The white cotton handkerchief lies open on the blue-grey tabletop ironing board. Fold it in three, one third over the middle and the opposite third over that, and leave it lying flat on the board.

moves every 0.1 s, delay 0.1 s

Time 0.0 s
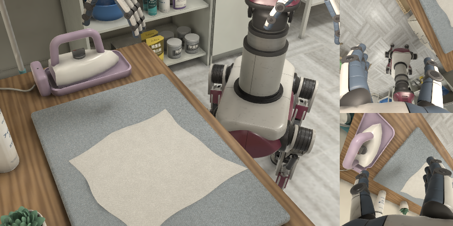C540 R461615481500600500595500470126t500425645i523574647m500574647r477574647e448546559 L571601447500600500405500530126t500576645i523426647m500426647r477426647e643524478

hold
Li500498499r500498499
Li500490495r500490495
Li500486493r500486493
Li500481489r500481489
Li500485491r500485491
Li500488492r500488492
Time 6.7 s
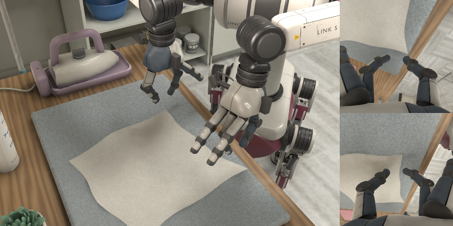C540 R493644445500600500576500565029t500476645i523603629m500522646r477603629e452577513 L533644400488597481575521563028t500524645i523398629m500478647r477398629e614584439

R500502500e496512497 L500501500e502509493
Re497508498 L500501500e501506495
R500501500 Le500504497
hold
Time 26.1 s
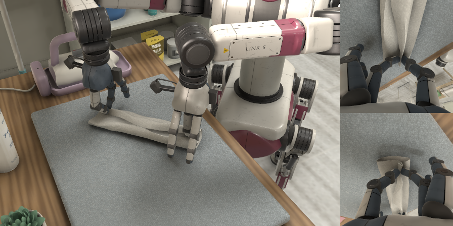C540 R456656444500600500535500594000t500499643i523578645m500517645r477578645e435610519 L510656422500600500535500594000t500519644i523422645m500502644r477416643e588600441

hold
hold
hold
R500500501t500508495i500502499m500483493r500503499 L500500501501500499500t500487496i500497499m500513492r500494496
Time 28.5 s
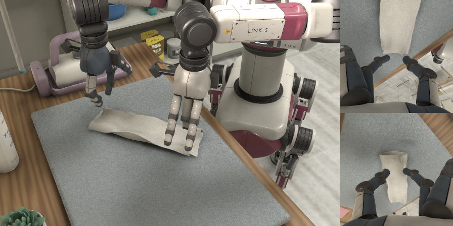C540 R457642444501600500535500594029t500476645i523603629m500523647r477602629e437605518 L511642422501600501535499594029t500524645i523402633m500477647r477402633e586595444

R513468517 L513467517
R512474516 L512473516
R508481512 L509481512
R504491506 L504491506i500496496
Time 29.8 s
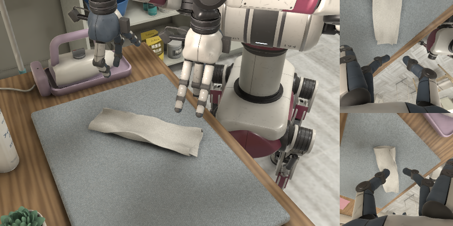C540 R462628451500600500535500594029t500476645i523603629m500523647r477602629e437600521 L516628429501600501535499594029t500524645i523403634m500477647r477402633e592585446

hold
hold
Li500496497
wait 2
Li500496496
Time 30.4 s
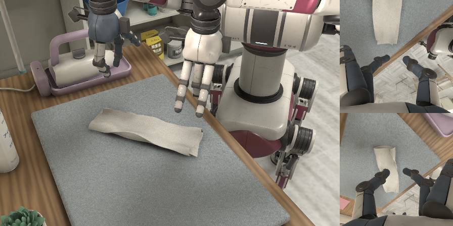C540 R462628451500600500535500594029t500476645i523603629m500523647r477602629e437600521 L516628429501600501535499594029t500524645i523401633m500477647r477402633e592585446

hold
Li500496497
Li500498498
Li500497497
done
